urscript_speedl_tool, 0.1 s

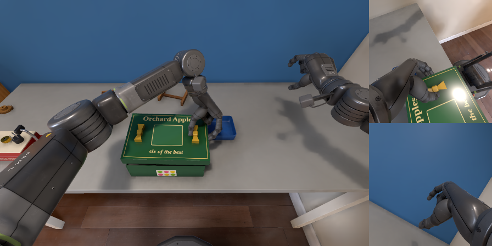R 357 311 504, -8 62 78, -6 -79 62, 46, tips 15 -7 124, 21 68 125, 5 41 64, -10 38 59, -22 37 54. L 55 437 337, -29 88 -38, -95 -31 1, 49, tips 15 -11 124, 23 -74 125, 6 -76 125, -10 -43 56, -22 -42 51. Base. Head 0 46. Camera 572, 0 75 66, 100 0 0

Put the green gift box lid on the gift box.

speedl(in_tool([0.000, 0.000, 0.000, 0.00, 0.00, 0.00]), a=5) # right
rq_move(133) # right
set_thumb([0.000, 0.000, 0.000]) # right
set_index([0.000, 0.000, 0.000]) # right
set_middle([0.000, 0.000, 0.000]) # right
set_ring([0.000, 0.000, 0.000]) # right
set_little([0.000, 0.000, 0.000]) # right
speedl(in_tool([-0.023, -0.012, 0.061, -0.04, 0.04, -0.09]), a=5) # left
rq_move(165) # left
set_thumb([0.000, 0.000, 0.000]) # left
set_index([0.000, 0.000, 0.000]) # left
set_middle([0.000, 0.000, 0.000]) # left
set_ring([0.000, 0.000, 0.000]) # left
set_little([0.000, 0.000, 0.000]) # left
set_base([0.000, 0.000, 0.00])
set_head([0.00, 0.00])
